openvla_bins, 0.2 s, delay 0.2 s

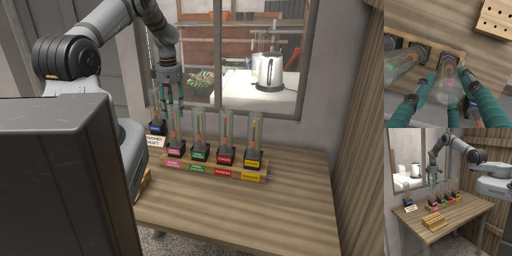R -78 -63 1105, 5 87 48, -75 35 -56, 52. Base. Camera 723, -5 -87 -48

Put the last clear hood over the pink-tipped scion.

128 128 128 128 128 128 140 128 128 128
